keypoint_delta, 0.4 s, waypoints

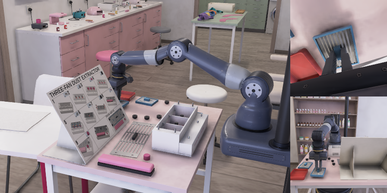R -134 678 1735, -6 100 3, -43 0 -90, 13. Base. Camera 718, 1 35 94, 100 -2 0

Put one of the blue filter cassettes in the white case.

R587454399498500494504501504 B500500500
